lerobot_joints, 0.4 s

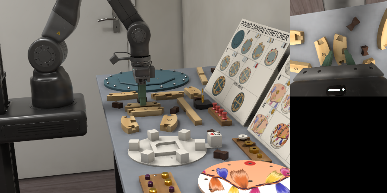R joints 9 30 119 0 31 -7, 362 -115 35, 0 0 -100, 3 100 0, 38. Torso joints 487. Base. Camera 161 -1666 488, 13 95 -27, 99 -15 -5
{"j1.pos": 9.1, "j2.pos": 30.4, "j3.pos": 118.9, "j4.pos": -0.1, "j5.pos": 30.6, "j6.pos": -7.1, "grip.pos": 34, "t1.pos": 487.2, "forward.pos": 0.0, "left.pos": 0.0, "turn_left.pos": 0.0}

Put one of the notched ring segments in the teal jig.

{"j1.pos": 9.0, "j2.pos": 31.7, "j3.pos": 119.1, "j4.pos": -0.2, "j5.pos": 29.1, "j6.pos": -7.1, "grip.pos": 34, "t1.pos": 487.2, "forward.pos": -0.1, "left.pos": 0.0, "turn_left.pos": 0.0}
